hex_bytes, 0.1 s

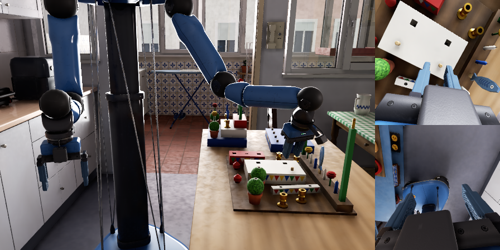R -339 377 750, 0 100 0, -96 0 -27, 94. L 360 376 970, -4 92 38, 97 -6 24, 30. Base. Camera 495, 0 27 96, 100 0 0

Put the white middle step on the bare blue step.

8008008008008008000007B984E8088728517D1AE2800800800
